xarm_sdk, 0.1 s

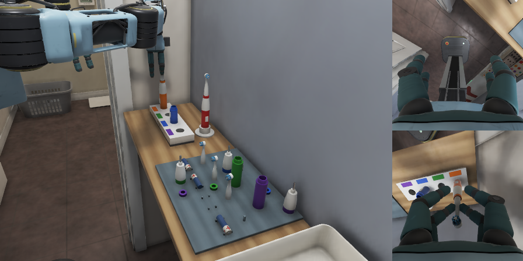R 596 -76 179, 1 -1 -100, 72 69 0, 23, tips 19 -20 131, 19 20 132, -19 10 127, -19 -11 127. L 281 -34 278, 0 0 -100, 0 -100 0, 112, tips 19 66 131, 19 -66 131, -19 -66 131, -19 66 131. Base. Camera -175 -763 494, 73 48 -48, 56 -83 2
right.set_servo_cartesian([595.6, -75.6, 179.4, 179.9, 0.9, 133.9])
right.set_gripper_position(178)
right.move_thumb(18.6, -19.9, 131.3)
right.move_index(18.6, 19.8, 131.5)
right.move_middle(-18.6, 9.6, 127.0)
right.move_ring(-18.6, -10.6, 127.2)
left.set_servo_cartesian([280.8, -33.7, 278.2, -180.0, 0.0, 0.0])
left.set_gripper_position(850)
left.move_thumb(18.6, 66.1, 131.0)
left.move_index(18.6, -66.1, 131.0)
left.move_middle(-18.6, -66.1, 131.0)
left.move_ring(-18.6, 66.1, 131.0)
base.move(0.0, 0.0, 0.0)

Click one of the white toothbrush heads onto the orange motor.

right.set_servo_cartesian([595.8, -76.5, 169.1, 180.3, 0.1, 133.9])
right.set_gripper_position(175)
right.move_middle(-18.6, -7.8, 118.9)
right.move_ring(-18.6, 7.1, 119.0)
left.set_servo_cartesian([282.6, -34.0, 277.9, -179.9, 0.1, 0.0])
base.move(0.1, 0.2, 0.0)
